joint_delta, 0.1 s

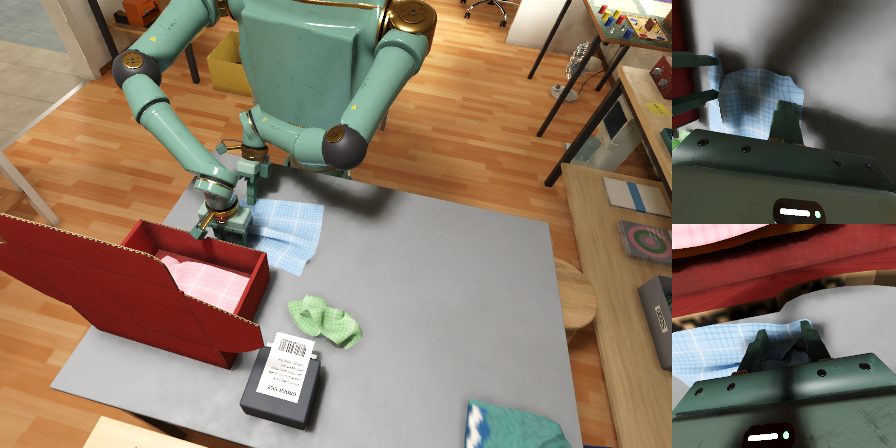R joints 86 9 -110 76 105 -79 85, 492 -27 13, 0 0 -100, 13 -99 0, 46. L joints 77 -3 -114 104 76 -108 70, 353 -48 16, 43 5 -90, -89 -11 -43, 0. Torso joints 309. Base. Camera 920 361 784, -59 -17 -79, -35 93 6

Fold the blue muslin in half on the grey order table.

R496501499498496504497501 L497501500499499505496500 B500500500
